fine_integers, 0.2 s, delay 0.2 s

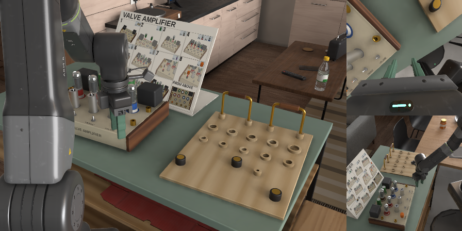R 157 384 96, -1 0 -100, 37 -93 0, 40. Base. Camera 233 -451 610, 7 87 -49, 100 -8 1
15737,38413,9585,-30860,-5860,117,4018,0,0,0

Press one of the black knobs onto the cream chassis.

22984,35955,8377,-29697,-10339,59,4018,11,-17,-1
